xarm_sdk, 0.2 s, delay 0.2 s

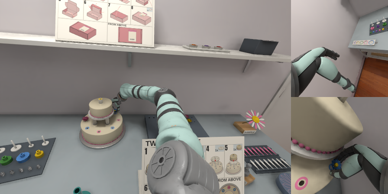R 511 -642 120, 0 0 -100, 99 -14 0, 30, tips 13 17 105, 20 59 105, 5 60 105. L 408 364 507, 0 0 -100, -100 0 0, 81, tips 13 10 103, 18 -89 104, 3 -90 105. Base. Head -66 27. Camera 77 -84 615, 32 -81 -48, -91 -41 8
right.set_servo_cartesian([511.1, -641.6, 119.6, 179.9, -0.3, 82.2])
right.set_gripper_position(312)
right.move_thumb(12.9, 17.4, 104.6)
right.move_index(19.9, 59.3, 105.4)
right.move_middle(5.4, 59.9, 104.9)
left.set_servo_cartesian([408.2, 364.4, 506.5, -179.8, 0.2, -90.0])
left.set_gripper_position(850)
left.move_thumb(12.7, 10.3, 103.3)
left.move_index(17.8, -89.1, 104.3)
left.move_middle(3.4, -89.5, 105.2)
base.move(0.0, 0.0, 0.0)
head.move(-65.9, 26.8)

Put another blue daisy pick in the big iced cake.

right.set_servo_cartesian([510.9, -642.6, 105.6, 179.8, -0.2, 82.2])
right.set_gripper_position(153)
right.move_thumb(12.6, 20.3, 103.9)
right.move_index(20.3, 57.5, 104.8)
right.move_middle(5.4, 59.1, 104.6)
left.set_servo_cartesian([408.2, 364.1, 506.6, -179.9, 0.1, -90.0])
base.move(-0.1, 0.0, 0.0)
head.move(-65.8, 26.8)
